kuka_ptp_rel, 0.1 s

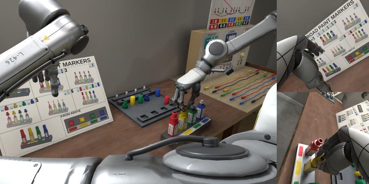R joints 109 83 -129 122 -47 23 128, 468 -202 135, 0 0 -100, 32 95 0, 10, tips 16 37 134, 26 63 135, 7 64 135, -11 47 60. L joints 64 61 -39 123 61 -98 65, 634 227 275, 0 0 -100, -100 0 0, 104, tips 9 10 133, 25 -112 135, 7 -113 135, -11 -113 131. Torso joints 690. Base. Camera 41 371 530, 70 -56 -44, -61 -79 3

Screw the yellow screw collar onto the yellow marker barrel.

R: PTP_REL {A1 -0.32, A2 0.12, A3 0.55, A4 0.02, A5 -0.55, A6 0.22, A7 0.56}
R: GRIP(11.2)
L: PTP_REL {A1 -0.02, A2 0.06, A3 0.06, A4 0.09, A5 0.04, A6 -0.01, A7 0.03}
